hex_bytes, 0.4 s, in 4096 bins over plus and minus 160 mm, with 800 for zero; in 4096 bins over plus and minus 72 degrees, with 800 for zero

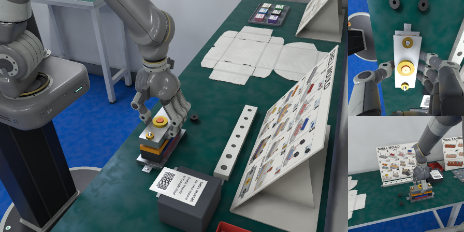R -64 576 711, 0 100 0, 91 0 -41, 52, tips 0 -38 175, 30 37 178, 0 37 178, -30 37 178. Camera 670, -3 61 79, 100 5 0

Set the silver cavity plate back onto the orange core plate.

7FF800831800800800C2A800800800800800800800800800800800800
